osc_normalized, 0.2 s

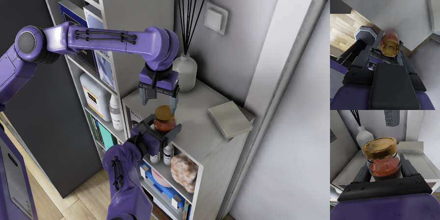R 578 3 68, 92 37 -14, 37 -93 0, 75. L 554 11 160, -1 0 -100, 64 -76 -1, 78. Camera 311 -475 772, 31 57 -76, 88 -48 0

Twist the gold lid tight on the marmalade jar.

[0.000, 0.000, 0.000, 0.000, 0.000, 0.000, -0.38, 0.005, -0.006, -0.006, 0.000, 0.000, 0.000, -0.66]
